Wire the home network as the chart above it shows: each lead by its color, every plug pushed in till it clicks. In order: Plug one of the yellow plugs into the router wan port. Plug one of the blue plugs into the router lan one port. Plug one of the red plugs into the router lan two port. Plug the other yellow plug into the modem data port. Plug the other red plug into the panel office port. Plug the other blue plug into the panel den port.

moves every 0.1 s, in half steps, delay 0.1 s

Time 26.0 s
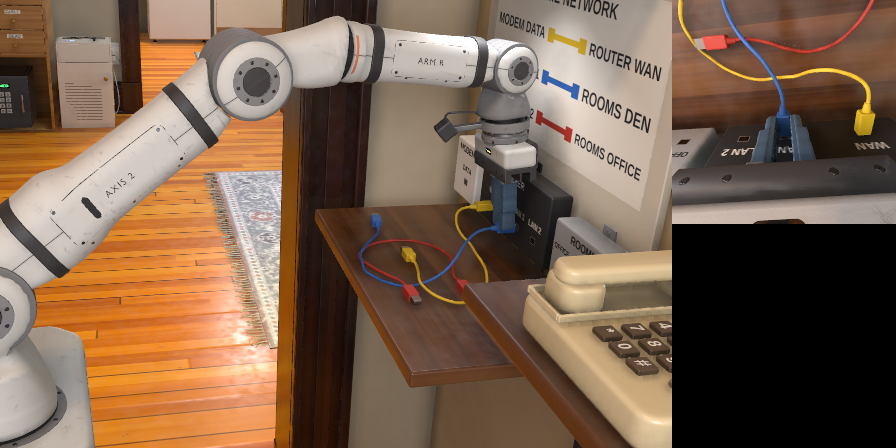C522 R564611530511599499477504597014e475552489

R516504501
R516504501
R520504502
R502504498500500498500
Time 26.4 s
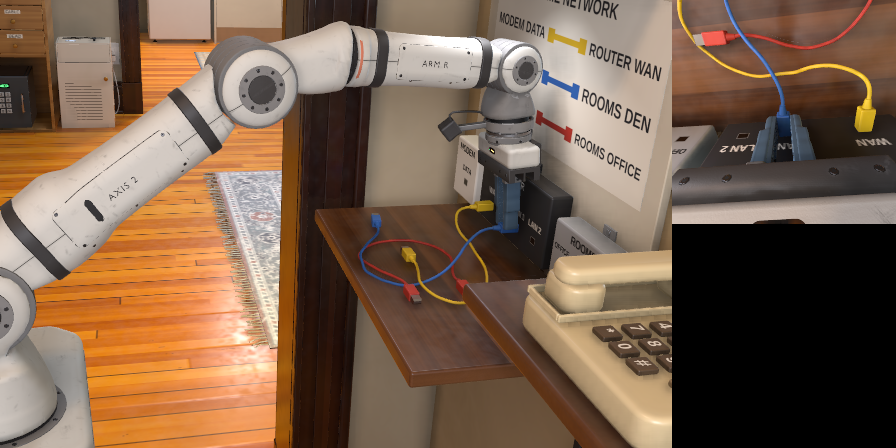C522 R565610530510599499477504597014e477554490

R502504498501500496500
hold
hold
hold
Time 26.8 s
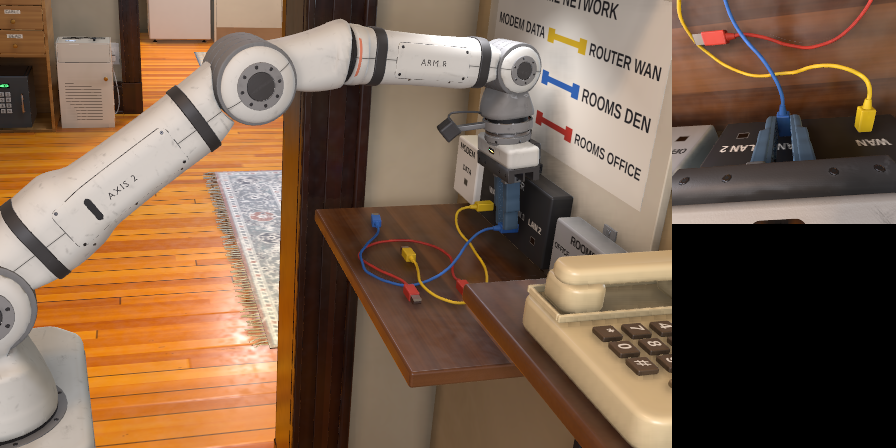C522 R565611530511599499477504597014e475552489

hold
R500504498501500496500
R496504497
hold
R496502497
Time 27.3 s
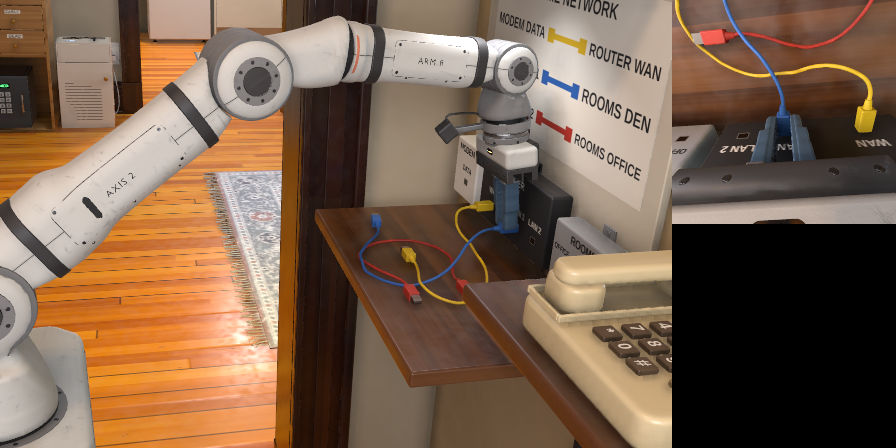C522 R565611530513599499477504597014e474550489

hold
hold
R498500498500500500500
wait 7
R498500498500500500516
hold
hold
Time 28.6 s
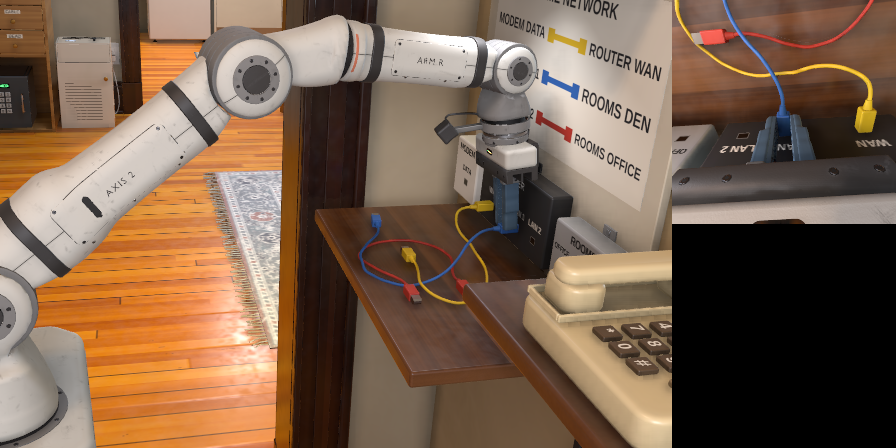C522 R565611530513599499477504597014e474550489

hold
hold
hold
R500500498
R496492497502500502500
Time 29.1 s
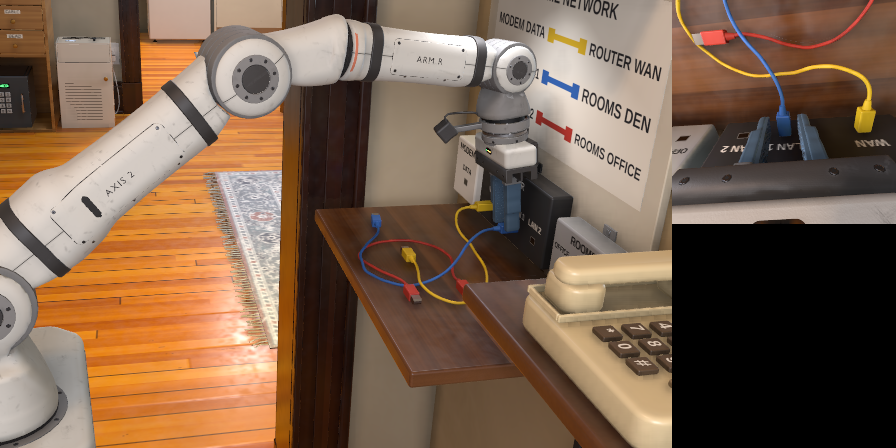C522 R565610530514599499477504597030e474550489

R491478494502502502500
R484464489500510498500
R480460486501520496500
R483476485501528494500
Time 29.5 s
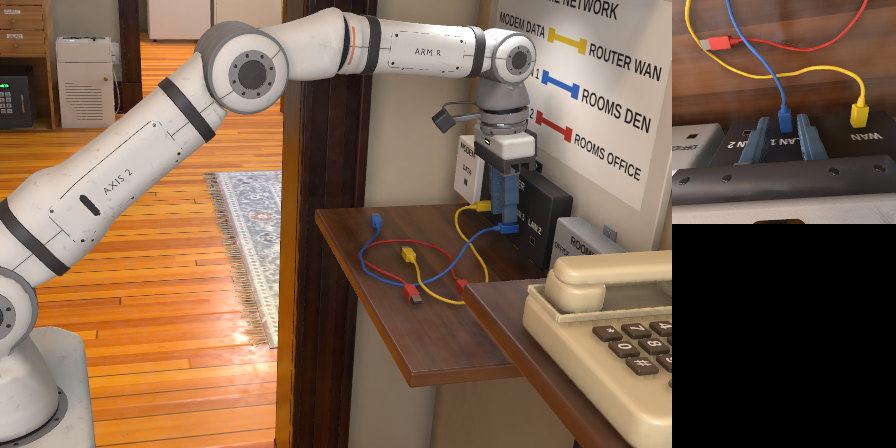C522 R562604529514599499482504598030e470546487

R487498481501534492500
R487506481501536492500
R486506479501534492500
R486506479500534492500
